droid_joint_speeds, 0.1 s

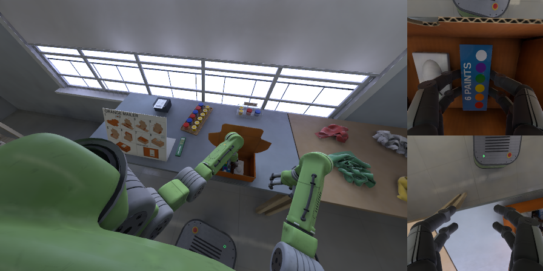R joints 4 -33 83 59 53 -139 -41, 442 -225 933, 0 0 -100, 0 100 0, 69, tips 18 -42 147, 18 42 146, -18 42 147, -18 -42 146. L joints -18 5 43 42 35 -108 -26, 526 57 797, 0 0 -100, -21 98 0, 45, tips 18 30 146, 18 -30 146, -18 -30 146, -18 31 146. Torso joints 759. Base. Camera 102 30 1599, 56 26 -79, 41 -91 0

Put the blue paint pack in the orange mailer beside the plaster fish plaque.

[0.00, 0.00, 0.00, 0.00, 0.00, 0.00, 0.00, 0.45, 0.000, 0.000, 0.000, 0.000, 0.000, 0.000, 0.000, 0.000, 0.000, 0.000, 0.000, 0.000, 0.00, 0.00, 0.00, 0.00, 0.00, 0.00, 0.00, 0.59, 0.000, 0.018, 0.001, 0.000, -0.027, 0.001, 0.000, -0.027, 0.001, 0.000, 0.023, 0.001, 0.000, 0.000, 0.000, 0.00]
